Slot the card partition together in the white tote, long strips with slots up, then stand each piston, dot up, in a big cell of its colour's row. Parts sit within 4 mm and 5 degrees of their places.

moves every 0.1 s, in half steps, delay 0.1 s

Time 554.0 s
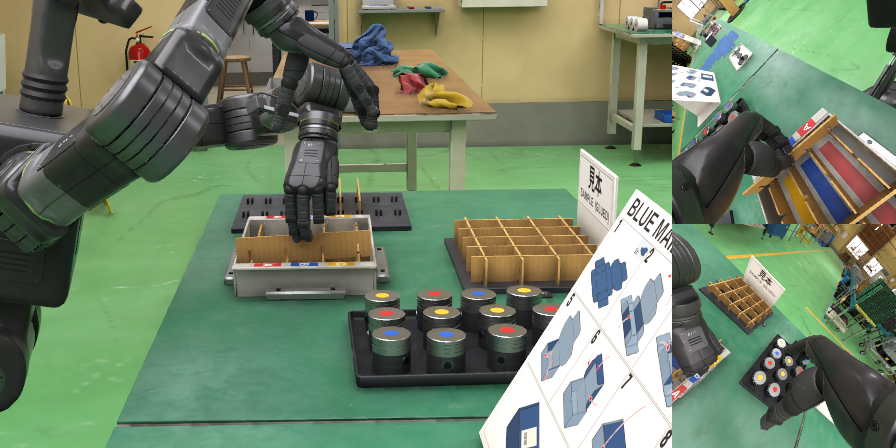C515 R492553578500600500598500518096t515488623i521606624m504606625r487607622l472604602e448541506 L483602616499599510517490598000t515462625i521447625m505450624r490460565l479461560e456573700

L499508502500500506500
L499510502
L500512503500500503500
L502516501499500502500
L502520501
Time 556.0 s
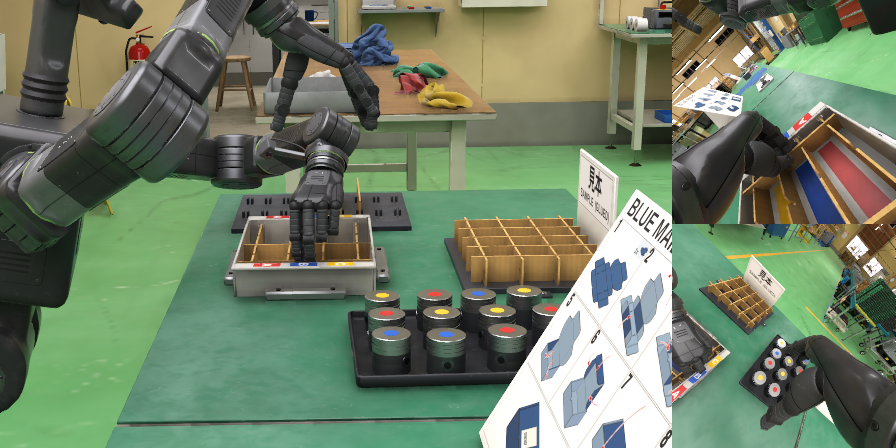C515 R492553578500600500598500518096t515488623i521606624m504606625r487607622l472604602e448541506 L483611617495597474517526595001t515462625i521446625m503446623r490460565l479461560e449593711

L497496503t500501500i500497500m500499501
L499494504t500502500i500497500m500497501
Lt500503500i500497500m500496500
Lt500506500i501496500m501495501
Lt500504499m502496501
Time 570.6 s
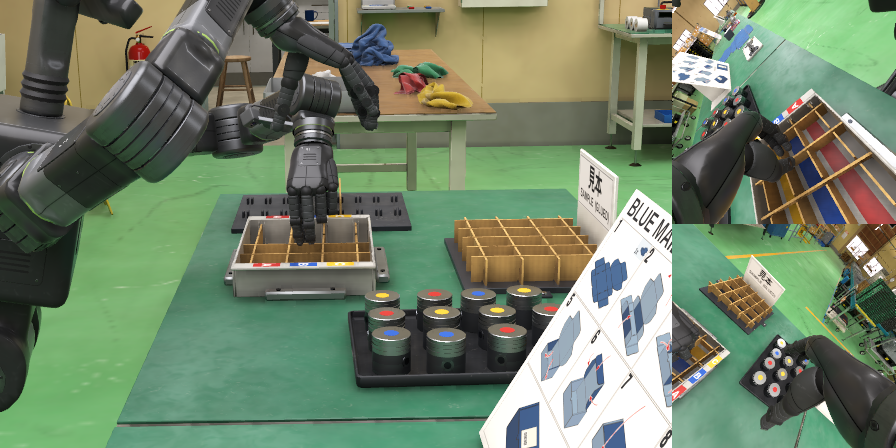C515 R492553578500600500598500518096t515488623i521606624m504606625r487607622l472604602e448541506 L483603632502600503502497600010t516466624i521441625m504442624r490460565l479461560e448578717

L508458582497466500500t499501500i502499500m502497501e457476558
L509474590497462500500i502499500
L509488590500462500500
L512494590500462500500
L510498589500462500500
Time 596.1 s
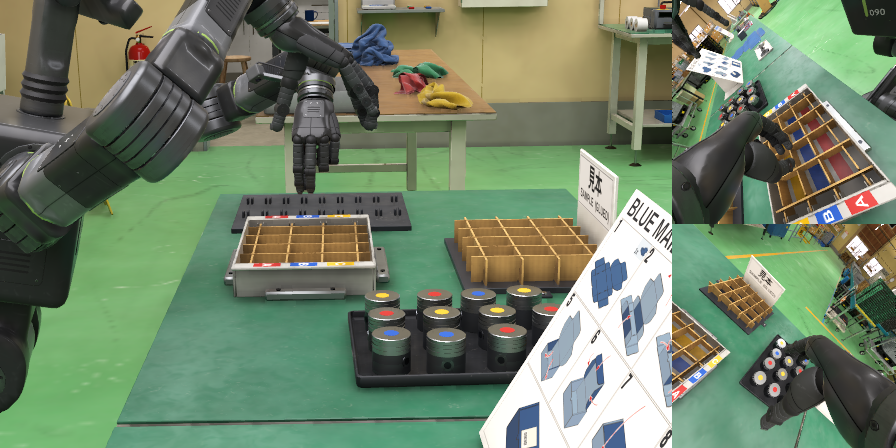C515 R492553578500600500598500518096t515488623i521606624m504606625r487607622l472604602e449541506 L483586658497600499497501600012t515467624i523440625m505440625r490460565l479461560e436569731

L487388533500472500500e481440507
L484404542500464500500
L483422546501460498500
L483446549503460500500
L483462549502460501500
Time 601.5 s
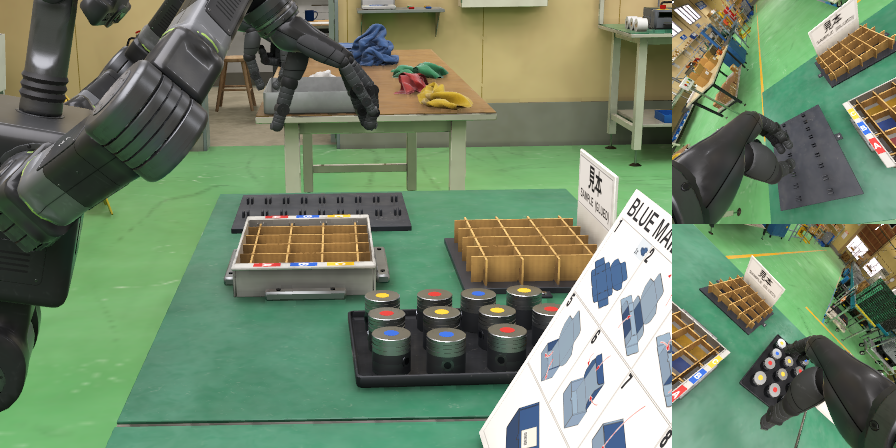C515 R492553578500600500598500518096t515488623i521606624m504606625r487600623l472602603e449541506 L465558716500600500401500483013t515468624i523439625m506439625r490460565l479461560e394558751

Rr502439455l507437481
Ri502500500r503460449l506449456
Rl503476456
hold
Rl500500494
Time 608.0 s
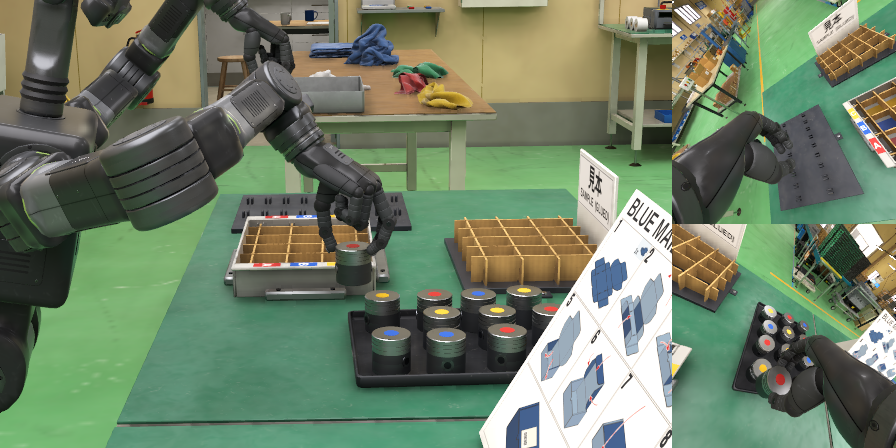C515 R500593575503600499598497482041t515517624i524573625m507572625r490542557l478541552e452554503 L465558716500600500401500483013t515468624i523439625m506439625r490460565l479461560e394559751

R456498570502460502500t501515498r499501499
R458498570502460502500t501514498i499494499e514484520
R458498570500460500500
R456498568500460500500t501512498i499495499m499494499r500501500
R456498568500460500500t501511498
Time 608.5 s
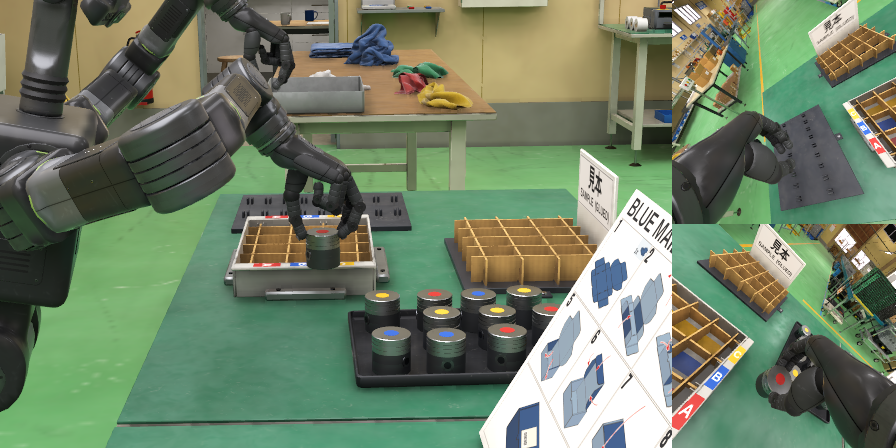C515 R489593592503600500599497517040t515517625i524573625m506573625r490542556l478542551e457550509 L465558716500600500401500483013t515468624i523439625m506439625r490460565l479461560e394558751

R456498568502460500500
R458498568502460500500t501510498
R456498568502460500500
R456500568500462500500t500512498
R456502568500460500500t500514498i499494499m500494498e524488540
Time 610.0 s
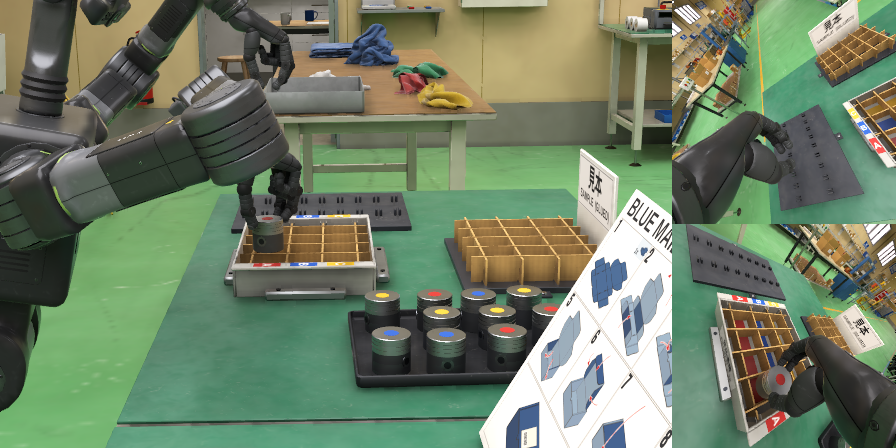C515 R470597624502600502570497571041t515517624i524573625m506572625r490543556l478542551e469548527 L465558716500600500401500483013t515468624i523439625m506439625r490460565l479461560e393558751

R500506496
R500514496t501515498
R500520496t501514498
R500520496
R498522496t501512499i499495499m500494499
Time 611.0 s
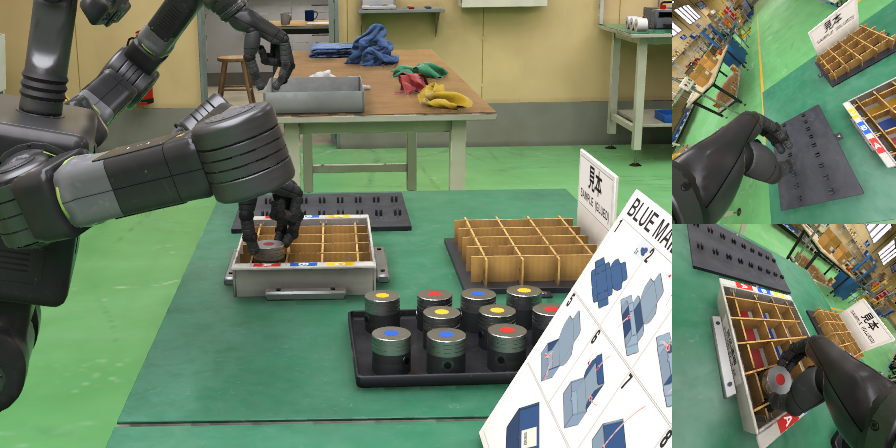C515 R470608624502600502571497571041t515517624i524573625m506572625r490543556l478542551e471554528 L465558716500600500401500483013t515468624i523439625m506439625r490460565l479461560e393558751

R498512498t501510498m500495498
R498508498t501512498i499495499m500494498
Rt501513498i499494499
R498500498t501515498m500493498
Ri500493499
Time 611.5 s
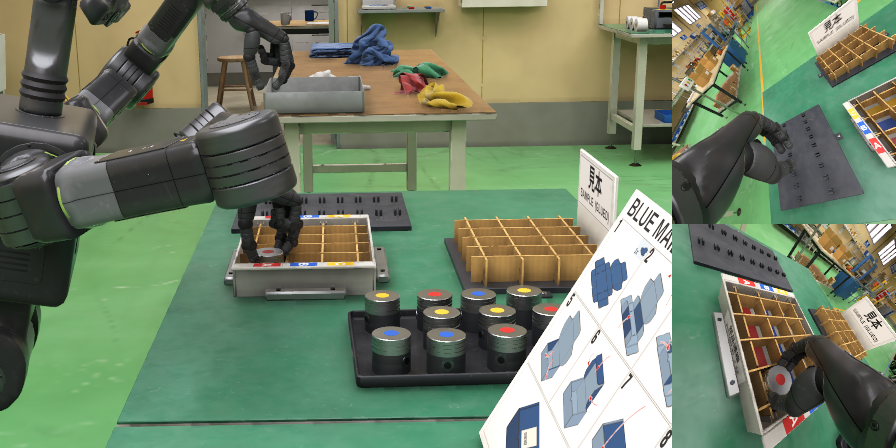C515 R470610624502600502571497571040t515517624i523573625m506572625r490543556l478542551e471556528 L465558716500600500401500483013t515468624i523439625m506439625r490460565l479461560e393558751

hold
hold
Rt500508499i499497499m500496499
R500498498t500501500i499500500m499500500
R500494500t500499500i499501500m500501500
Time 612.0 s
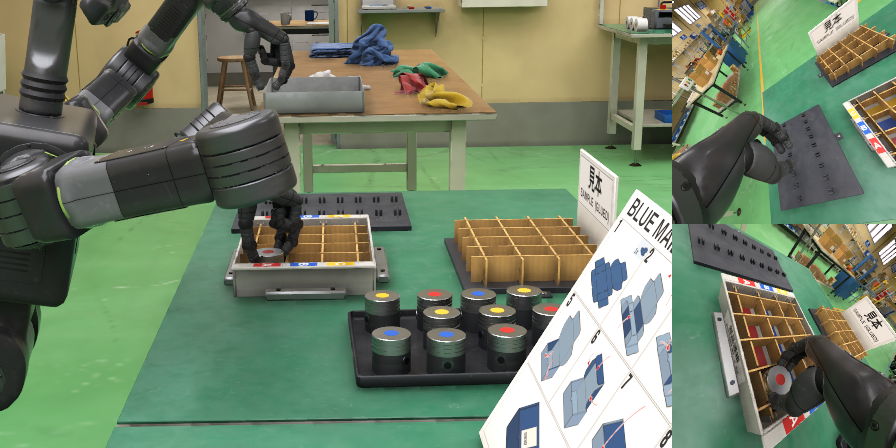C515 R470610624502600502571498571041t515517624i524573625m506573625r490543556l478542551e471556528 L465558716500600500401500483013t515468624i523439625m506439625r490460565l479461560e393558751

R500490500t500498500i500502500m500502500
R500478500t500498500i500502500m500502500
R502468498t500497500i500503500m500503500
R512456492500506500500t500494500i500509500m500509500r500498504l500500502
R524450482500514500500t500496500r500499503l501498505
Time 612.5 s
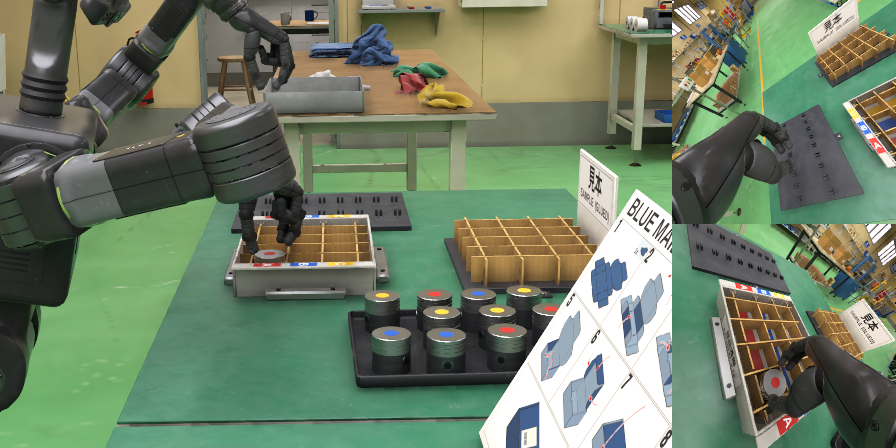C515 R471604624502600502571497570050t515513624i523578625m506577625r490542557l478542552e470553528 L465558716500600500401500483013t515468624i523439625m506439625r490460565l479461560e393558751

R544454466500526500500r500497504l500499503e478474478
R558466456500534500500r500499505l501498505
R566480450500538500500l500499504
R568490448500538500500r500500504
R570494448500540498500
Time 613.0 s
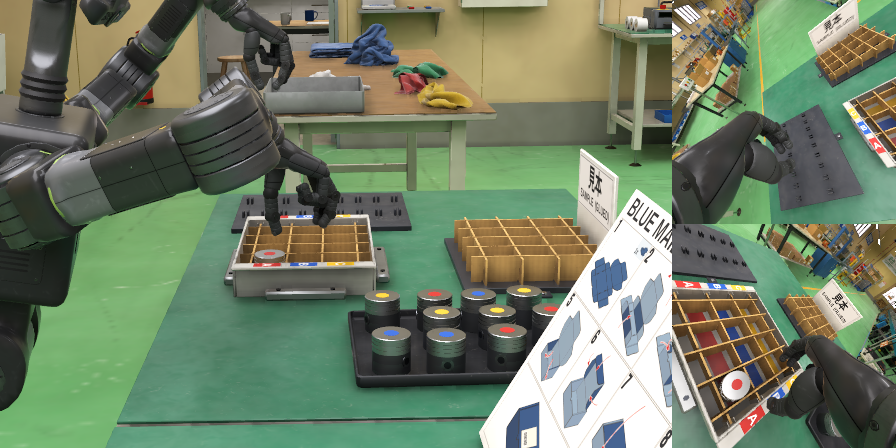C515 R483597615502600501586498551058t515510624i523584625m506583625r490540564l478539558e466550523 L465558716500600500401500483013t515468624i523439625m506439625r490460565l479461560e393558751

R570496448500540498500m501500500r500500502l501500501
R568498448500540500500
R566500448498540500500
R566498450498540500500
R568498450500540498500
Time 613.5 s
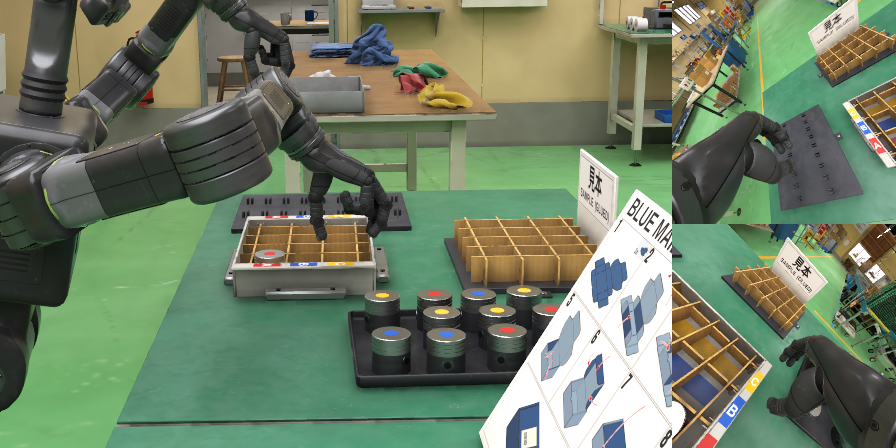C515 R503597601502600500599498515058t515510624i523584625m507583625r490540566l479539559e465552519 L465558716500600500401500483013t515468624i523439625m506439625r490460565l479461560e393558751

R570498448500540498500
R568498448500540498500e502498506
R568496450500540500500e504492510
R568496450500538500500
R568496450498538498500
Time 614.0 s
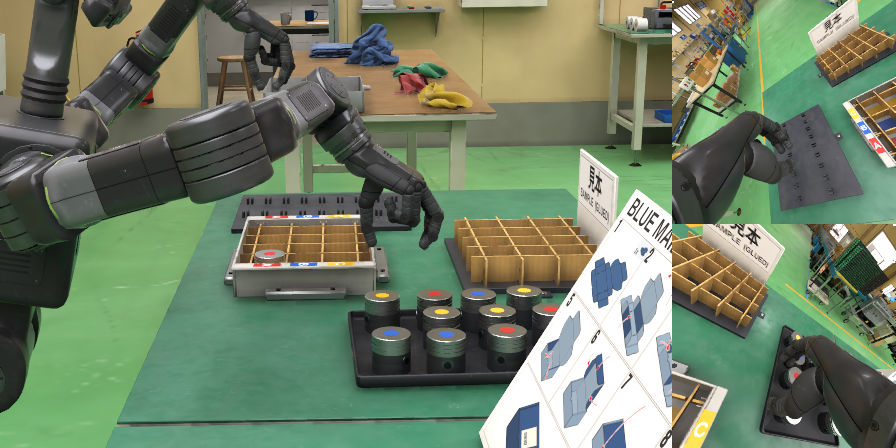C515 R521596589502600500598498481058t515510624i523584625m507583625r490540566l479539559e465551520 L465557716500600500401500483013t515468624i523439625m506439625r490460565l479461560e393558751

R566502448498540498500
R568504450500540498500
R568508450500540498500
R560514456500534500500
R548520464500528500500
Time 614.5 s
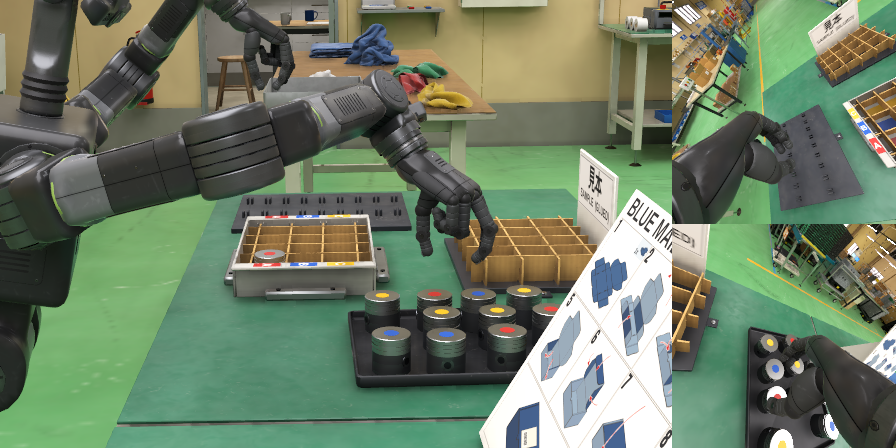C515 R538599577502600499586498449058t515510624i523584625m507583625r490540566l479539559e469553525 L465558716500600500401500483013t515468624i523439625m506439625r490460565l479461560e393558751

R534524474500520498500
R520526484500512498500
R506518492500506498500
R500506496
hold
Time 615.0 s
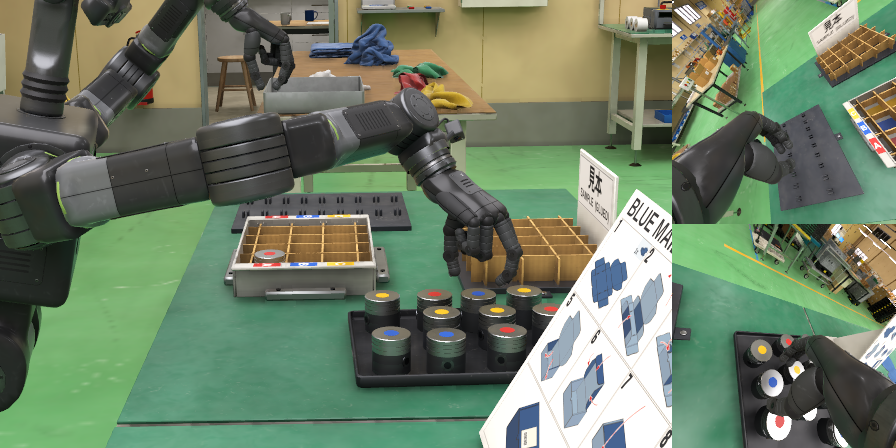C515 R543604573502600499580497440058t515510624i523584625m507583625r490540566l479539559e471555527 L465558716500600500401500483013t515468624i523439625m506439625r490460565l479461560e393558751

hold
R498506498
R498516498
R498524498
R498526498
R498522498
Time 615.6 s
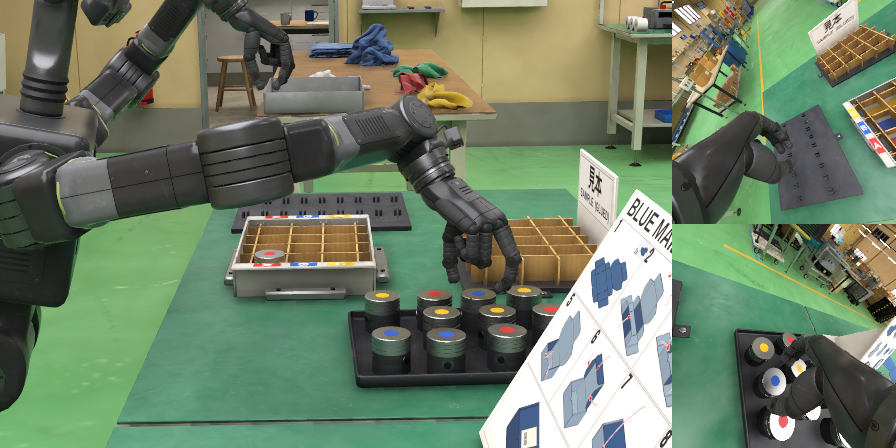C515 R543607573502600498580497441058t515510624i523584625m507583625r490540566l479539559e471557527 L465558716500600500401500483013t515468624i523439625m506439625r490460565l479461560e393558751

R498516498
R498508498
hold
hold
hold
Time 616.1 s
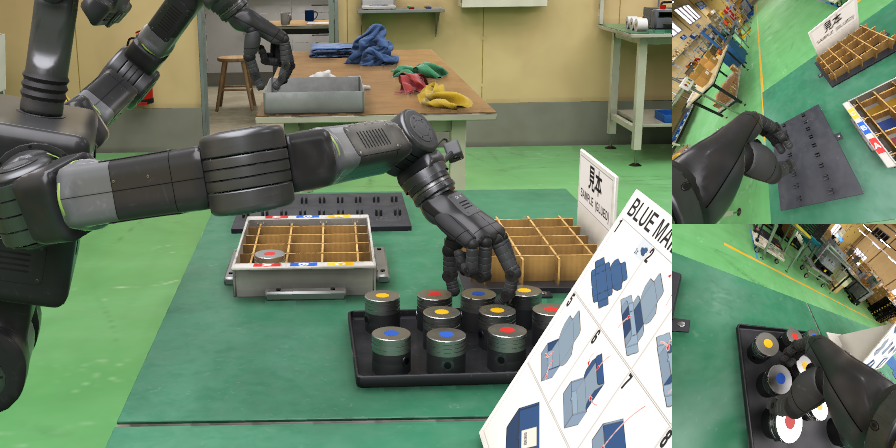C515 R543611573502600499580497441058t515510624i523584625m507583625r490540566l479539559e471559526 L465558716500600500401500483013t515468624i523439625m506439625r490460565l479461560e393558751

Rt500506500i500494500m500494500
Rt500511500i500489500m500490500
Rt500505500i500498500m500498500
Rt500501500i500499500m500499500
Ri500499500m499500500
Rt500505499i500495499m500495499r500500499
Rt501511498i500493499m500493498r500500497l500500497
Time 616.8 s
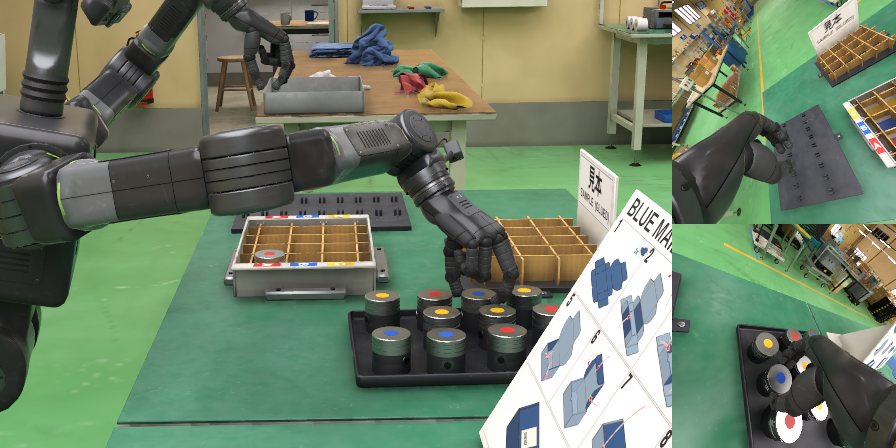C515 R543611573502600499580497441044t515517624i523576625m506576625r490540566l479539559e471558526 L465558716500600500401500483013t515468624i523439625m506439625r490460565l479461560e393558751

Rt500504500i501500500m500497500r500500501l500500501
Rt500504500i500499500m500499500r500500501l500500501
Rt500509499i499496500m500496500r500500499l500500499
Rt501514498i499492499m500494499r500500497
Rm500494498l501500497
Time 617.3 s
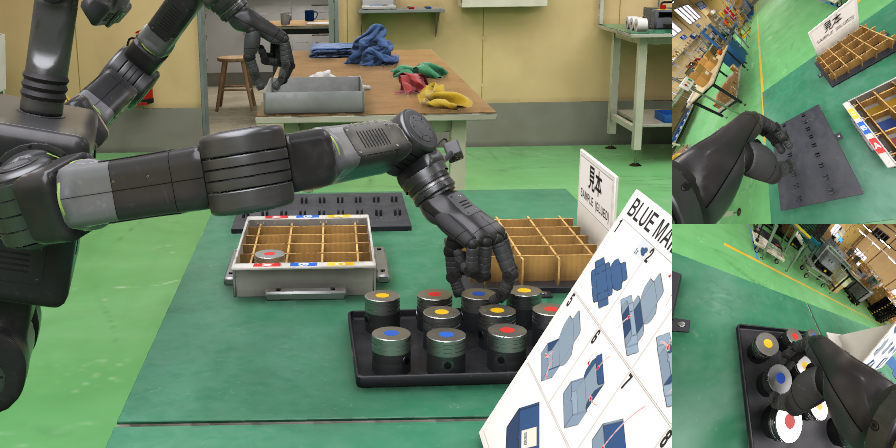C515 R543610573502600499580497441041t515519624i524575625m506575625r490540564l479539558e471558526 L465558716500600500401500483013t515468624i523439625m506439625r490460565l479461560e393558751

R498490498t501515498i499492499m500492498r500500497l501501497
R498476500r500500497
R498456500l500500498
R498438500r500500497l500500498
R490428506500494500500
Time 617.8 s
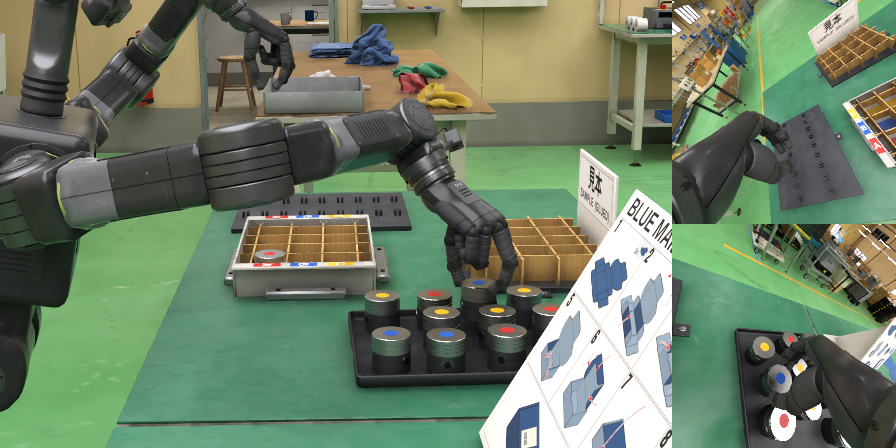C515 R543604573502600499580497441040t515519625i524574625m507574625r490540560l479540554e471556527 L465558716500600500401500483013t515468624i523439625m506439625r490460565l479461560e393558751

R474432520500482500500t501513498m499494499r500501497l500501498
R458452534500472500500t501512498i499493499l500501498
R448470540500466500500
R444486544500462500500t501511498i500494499m500495499r500501499
R444494544500462502500l500501499
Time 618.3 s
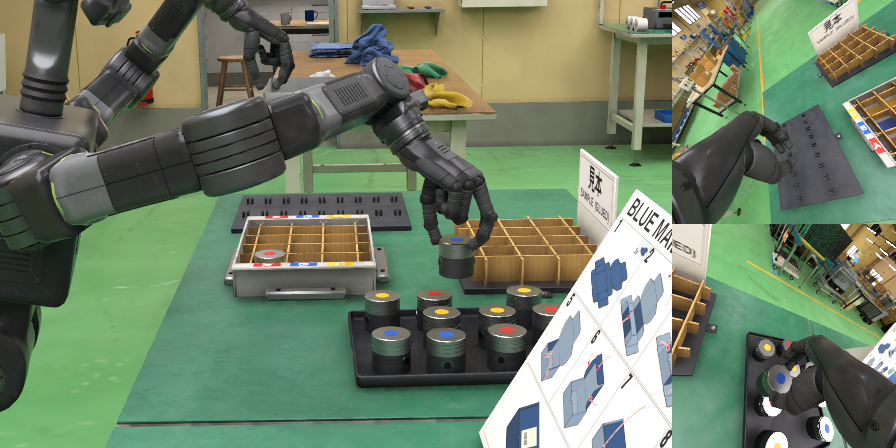C515 R533593581503600499592497461041t515519625i523575625m506574625r490541557l478541552e468551523 L465558716500600500401500483013t515468624i523439625m506439625r490460565l479461560e393558751

R444494546500462502500r499501499e488494484
R444496546500462500500r499501499e490490490
R442498546500462500500i499494499r499502499e492498488
R442498546500462500500e494500490
R444498544502462502500
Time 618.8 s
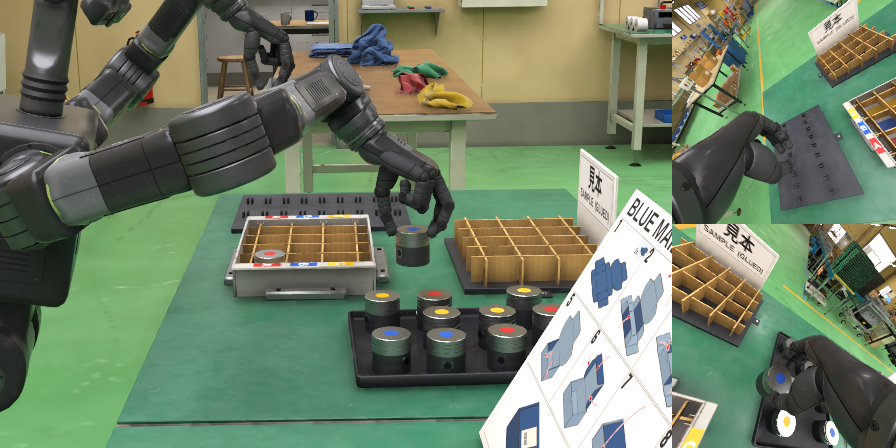C515 R519593593503600499600497493041t515519625i524574625m506574625r489543556l478542551e465550520 L465558716500600500401500483013t515468624i523439625m506439625r490460565l479461560e393558751

R444496544502462500500
R444498544500462500500t501512498
R444498544500462500500
R444496546500462502500
R442498546502462502500
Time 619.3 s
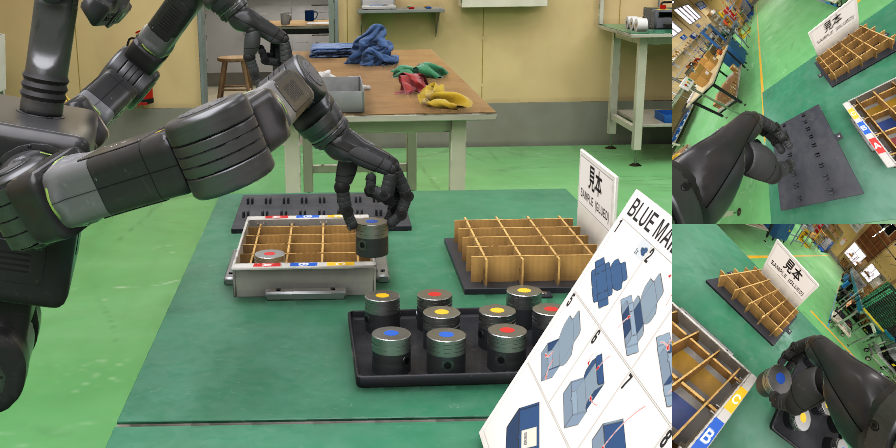C515 R505593605503600500597497526041t515519625i524574625m506574625r489543556l478542551e465550520 L465558716500600500401500483013t515468624i523439625m506439625r490460565l479461560e394558751

R444498546502462500500
R444500546500460500500
R444500544500460500500
R442502546500462502500
R446504542502466502500e508498516
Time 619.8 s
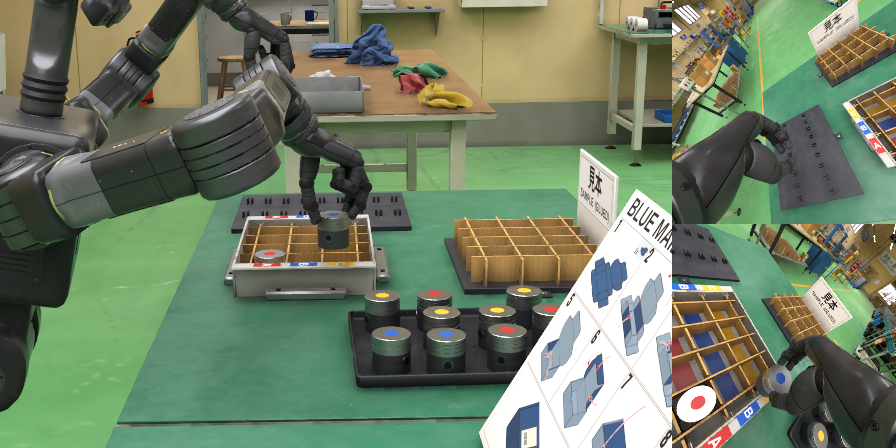C515 R492593617502600501583498556041t515519625i524574625m506574625r489543556l478542551e467551523 L465558716500600500401500483013t515468624i523439625m506439625r490460565l479461560e394558751

R454506536502470500500e508500514
R464510526500476500500e508502512
R474514518500482500500e508508510
R484512510502488500500e504506508
R492508504
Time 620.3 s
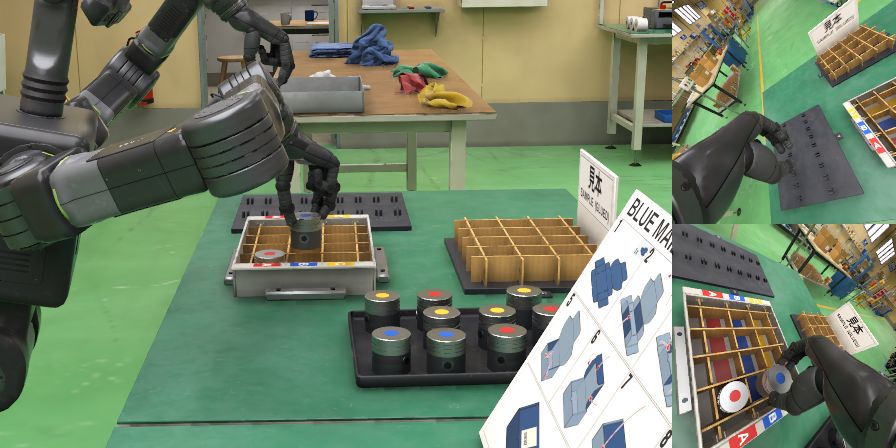C515 R484596623502600501571498571041t515519625i524574625m506574625r489543556l478542551e469551525 L465558716500600500401500483013t515468624i523439625m506439625r490460565l479461560e394558751

hold
hold
hold
R500506496
R500514494
R500520494
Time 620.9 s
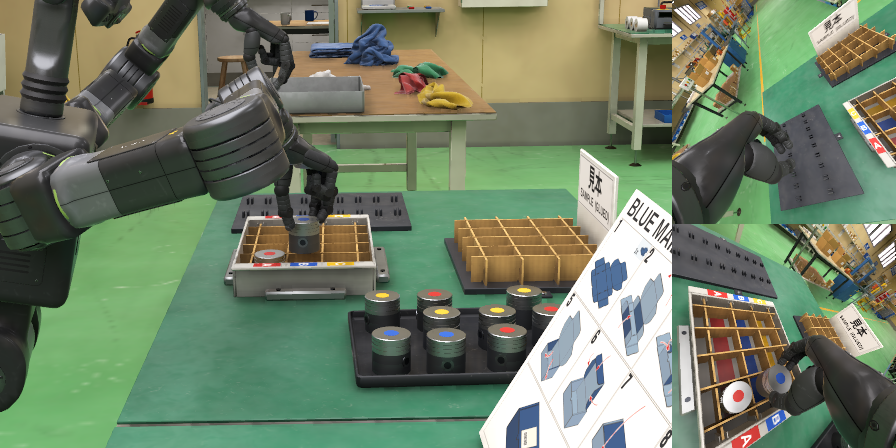C515 R483598624502600502570497572041t515519625i524574625m506574625r489543556l478542551e469552525 L465558716500600500401500483013t515468624i523439625m506439625r490460565l479461560e394558751

R498518496
R498522498
R496526498
R498528498
R498528498
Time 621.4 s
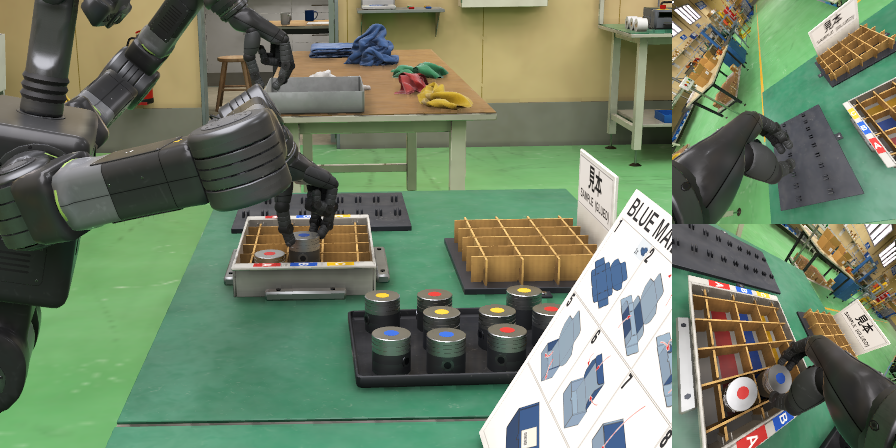C515 R483605623502600502570497572041t515519625i524574625m506574625r489543556l478542551e470556525 L465558716500600500401500483013t515468624i523439625m506439625r490460565l479461560e394559751

R498524498
R498520498
R498514498
R498508498
hold
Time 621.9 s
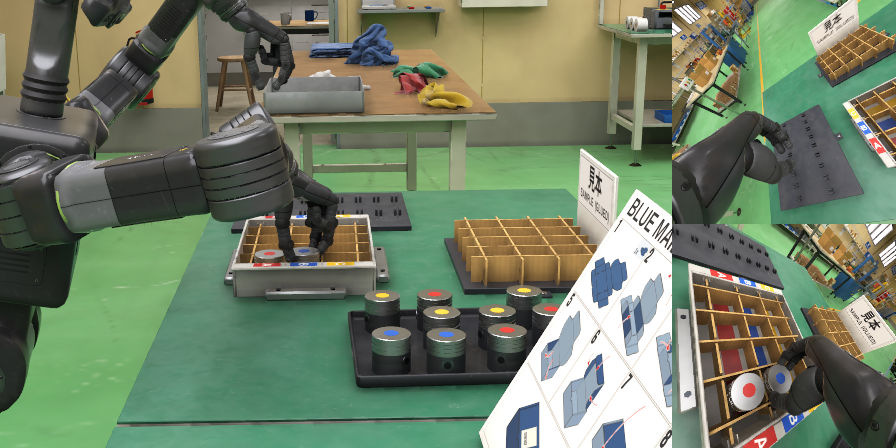C515 R483610623502600502570497572041t515519624i524575625m506574625r489543556l478542551e471559525 L465558716500600500401500483013t515468624i523439625m506439625r490460565l479461560e394559751

hold
Rt501506499i499497499m500497499
R498498498t501500500i500499500m500499500
R500494500t500499500i500501500m500501500
R500488500500500500500t500498500i500502500m500502500
R500478500t500498500i500502500m500502500
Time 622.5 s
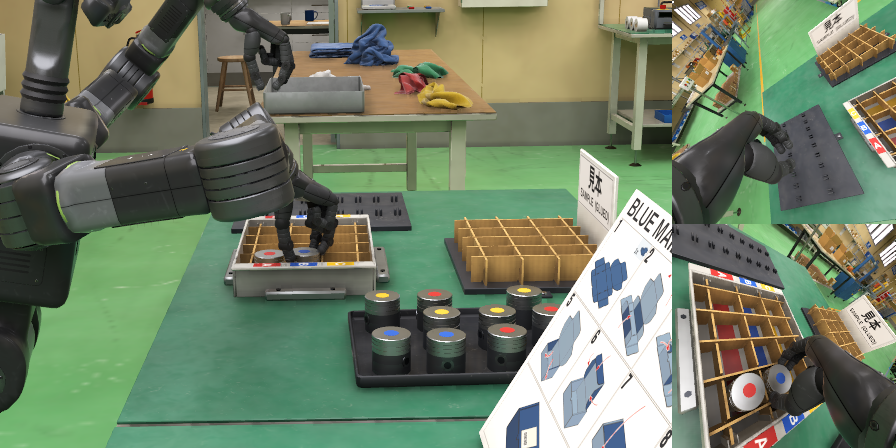C515 R483609624502600502570498572043t515517624i524576626m506576626r489543556l478542551e471558525 L465558716500600500401500483013t515468624i523439625m506439625r490460565l479461560e394559751

R502466500500502500500t500497500i500503500m500503500
R512456492500504500500t500493500i500507500m500507500r500499502l500500503
R526450482500508500500r500498506l501498505
R550456464500518500500r500498504l501497505e482480476
R572466450500526500500r500498506l501498505
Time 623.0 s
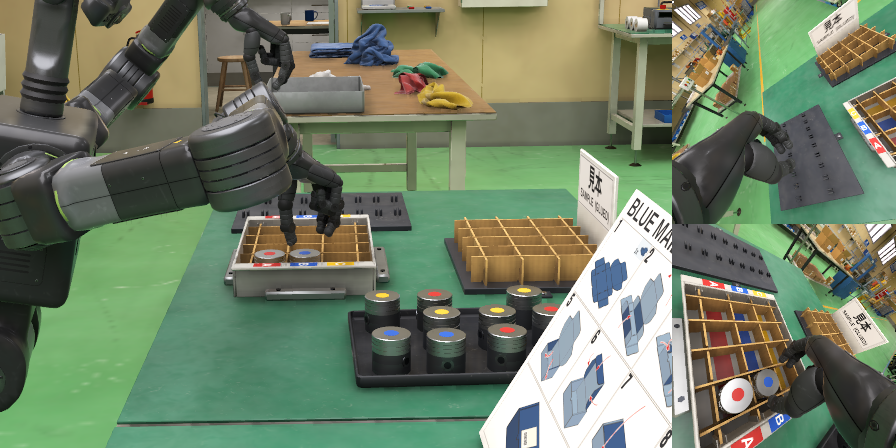C515 R487600622502600502572498569057t515511624i524583625m506583626r490542559l478541554e469554524 L465558716500600500401500483013t515468624i523439625m506439625r490460565l479461560e394558751

R586478440500530500500r500499505l500500503
R590490438500530500500l500500502
R592496438500532498500l500500502
R592498438500532498500r500500501
R590498438500532498500
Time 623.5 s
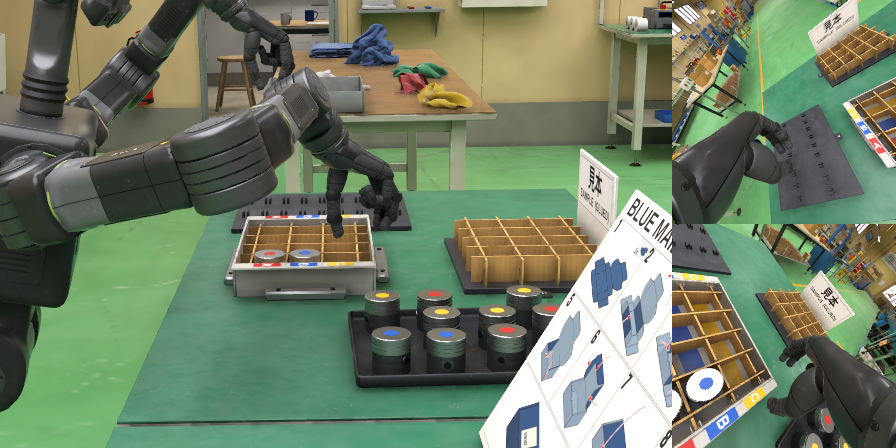C515 R509597608502600501588498548058t515510624i524584625m506583626r490540565l478539559e466556518 L465558716500600500401500483013t515468624i523439625m506439625r490460565l479461560e394558751

R592498436500532500500
R590498438500532500500
R590498438500530498500e506498510
R590498440498530498500
R590496438498532498500
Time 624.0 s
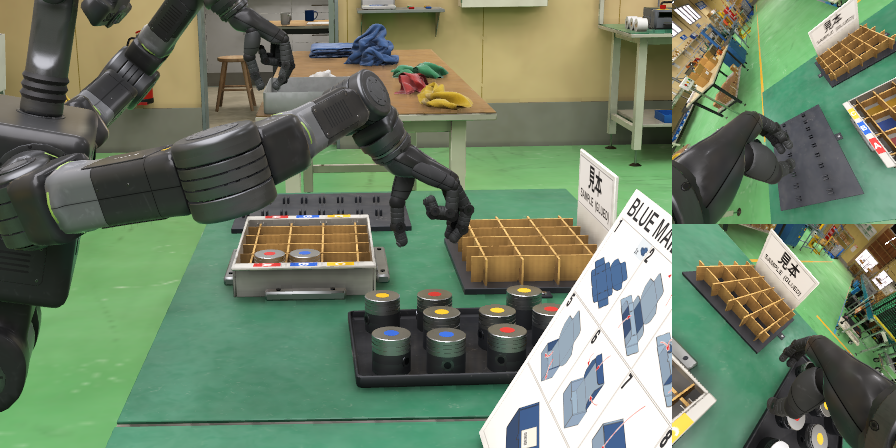C515 R533597592502600501597498523058t515510624i524584625m506583626r490540566l478539559e466556519 L465558716500600500401500483013t515468624i523439625m506439625r490460565l479461560e393558751

R590502440500532498500
R588508440500530498500
R576516448500526498500
R562520458500522498500
R540526472500514498500
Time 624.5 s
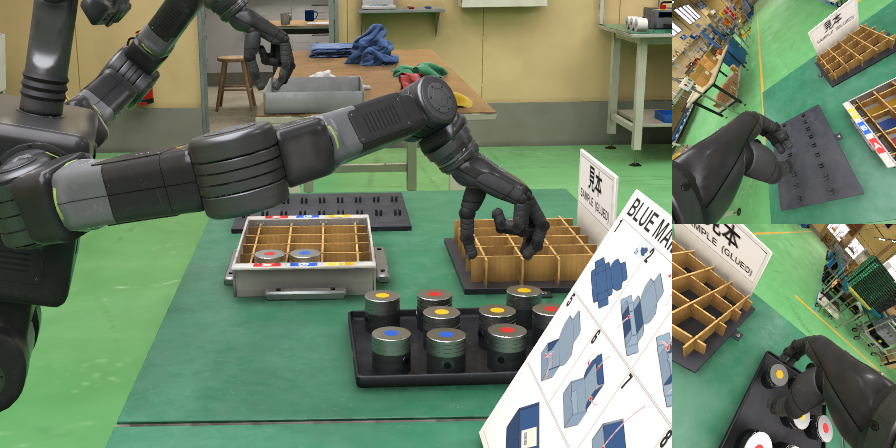C515 R554599578502600500600498497059t515510624i524584625m506583626r490540566l478539559e471559525 L465558716500600500401500483013t515468624i523439625m506439625r490460565l479461560e393558751

R522524484500508498500
R506516494
R500504498
hold
hold
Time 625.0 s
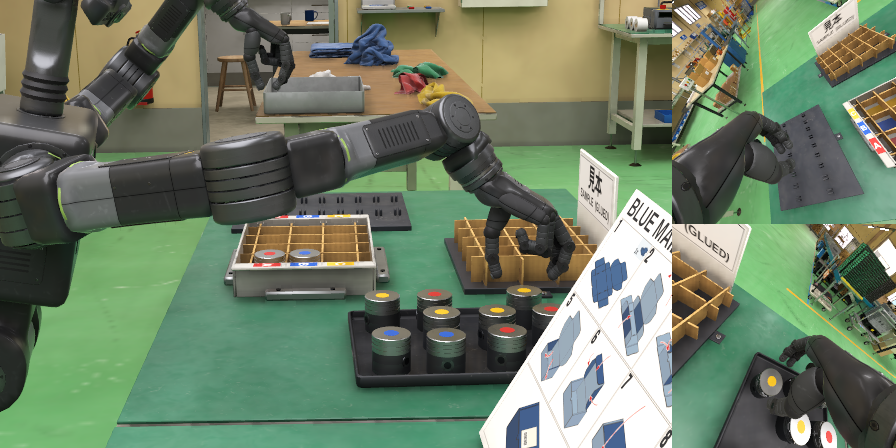C515 R559604575503600500600497492059t515510624i524584625m506583626r490540566l478539559e472560526 L465558716500600500401500483013t515468624i523439625m506439625r490460565l479461560e393558751

R498508500
R498516502
R498524500
R498526500
R498524498
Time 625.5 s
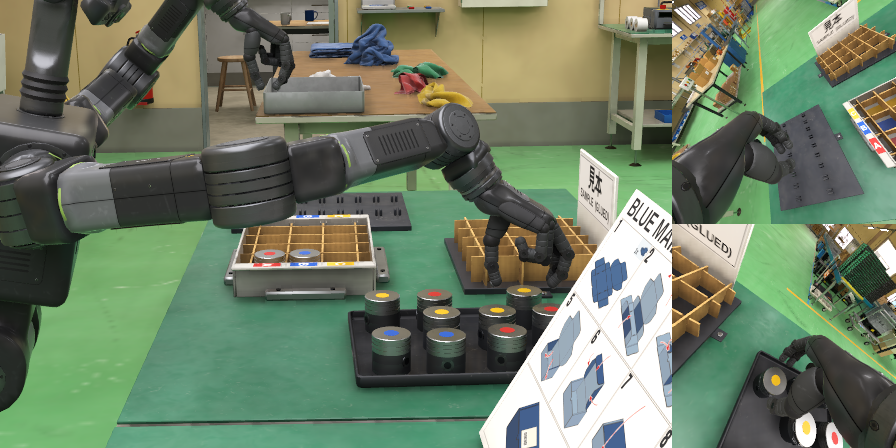C515 R559608576503600500600497492059t515510624i524584625m506583626r490540566l478539559e472562526 L465558716500600500401500483013t515468624i523439625m506439625r490460565l479461560e393558751

R498516498
R498506498
R498502498
hold
hold
hold
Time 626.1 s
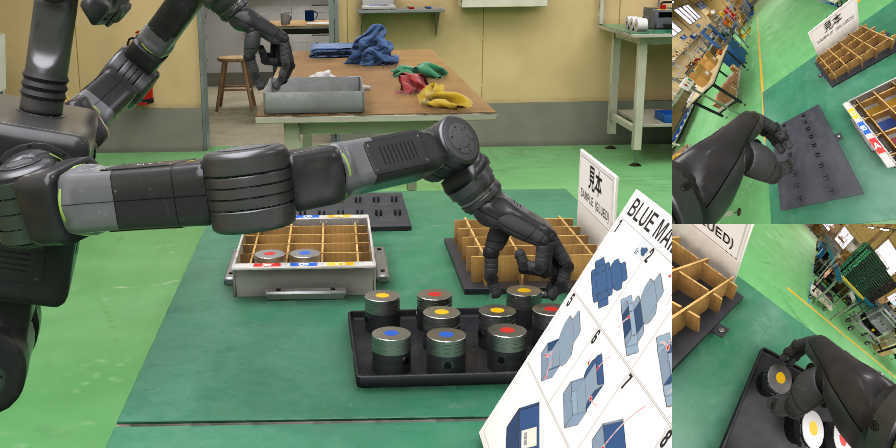C515 R559611576503600500600497492059t515510624i524584625m506583626r490540566l478539559e472563526 L465558716500600500401500483013t515468624i523439625m506439625r490460565l479461560e393558751

Rt500506500i500494500m500494500
Rt500511500i500489500m500490500
Rt501505500i500498500m500498499l501500500
Rt501500500i500499500m500499500
Rt500499500i500499500m500499500
Rt500506499i500494499m500494499r500500499l500500499
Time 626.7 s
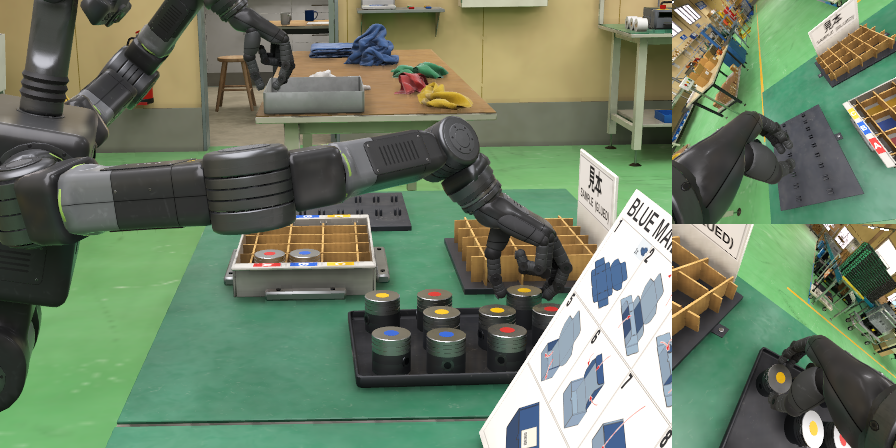C515 R559611576503600500600497492047t515516625i524578625m506578625r490540566l479539559e472563526 L465558716500600500401500483013t515468624i523439625m506439625r490460565l479461560e393558751

Rt500512498i499492499m500492498r500500497l500500497
Rt500501500i500497500m500497500r500500501l500499500
Rt500504500r500500501l500500501
Rt501510499i499496500m500496500r500501499l500500499
Rt501515497i499494499m500494498r500500497l501501497
Rr500500497
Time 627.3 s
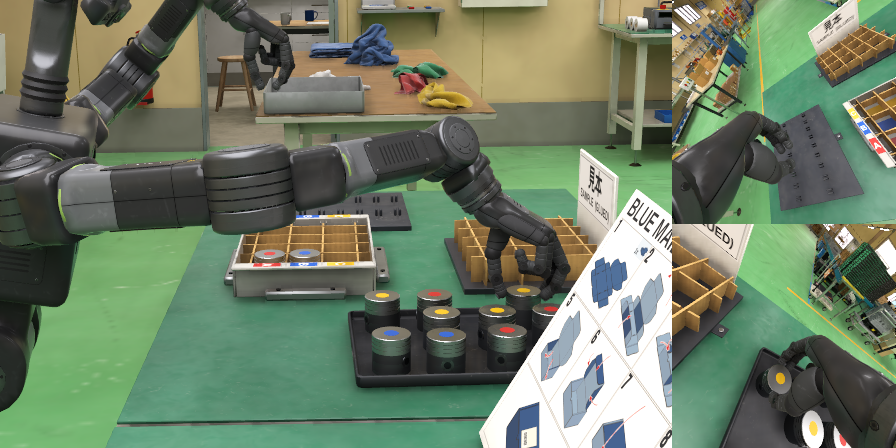C515 R559611576503600500600497492041t515518624i524575626m506574626r490541564l478539558e472563526 L465558716500600500401500483013t515468624i523439625m506439625r490460565l479461560e393558751

R498490500t501515498i499491499m500492498r500500497l501501498
R498476500t501515498r500500497l500500498
R498452500l500500498
R498432498t501515497m500493498r500501497l500500498
R484424510500496500500t501513498i500494499m500494499r500501497l500501498
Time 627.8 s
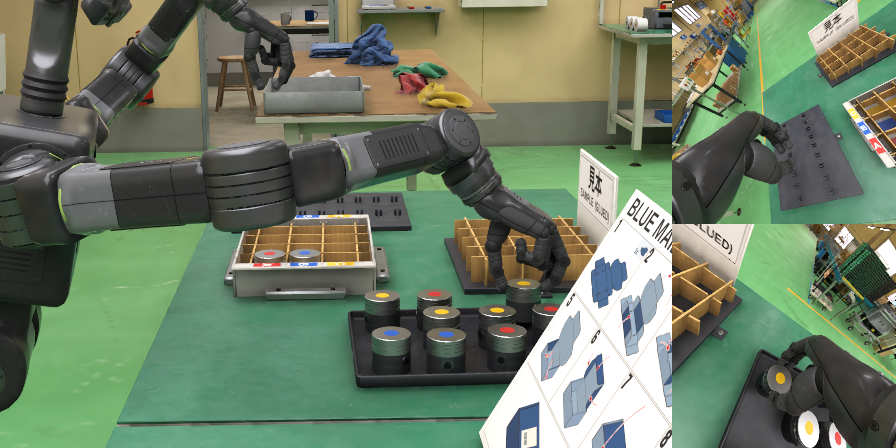C515 R559605576503600500600497492040t515519625i524574626m506573625r490540560l479540554e472560526 L465558716500600500401500483013t515468624i523439625m506439625r490460565l479461560e393558751

R458434532500484500500t500510498i500495499m500495499l500501498
R432452554500472500500t500509499m500496499r500501498l500501498
R416472564500466500500t500508499i499496499e484484478
R408486568500464502500m500496499r500502499e486490480
R406494571500462502500r500501500l501500500e488492484
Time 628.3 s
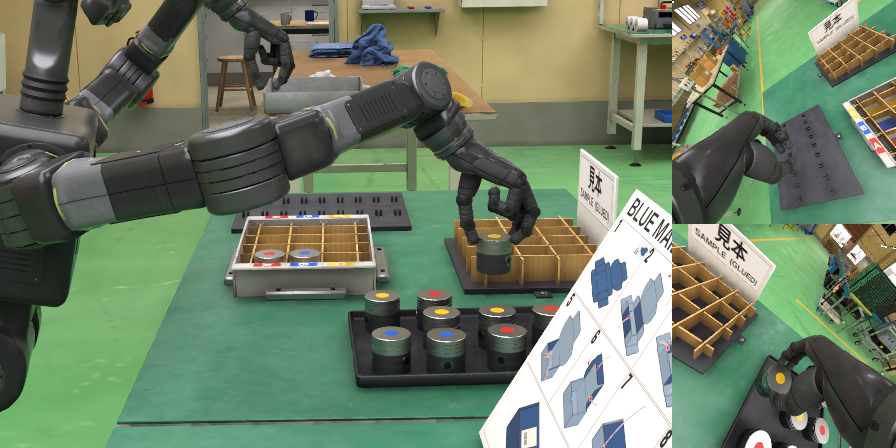C515 R545593587503600500599497511041t515518625i524574626m506574625r490542557l478541551e468555522 L465558716500600500401500483013t515468624i523439625m506439625r490460565l479461560e393558751

R408496570500462500500t501510498i499495499
R406498572500462500500t501511498m500495498
R406502570500462502500t501512498i500494499r500501499
R408498570502462502500t501514498i500493499m500494498
R408498572502462502500t501515498i499492499l500501499
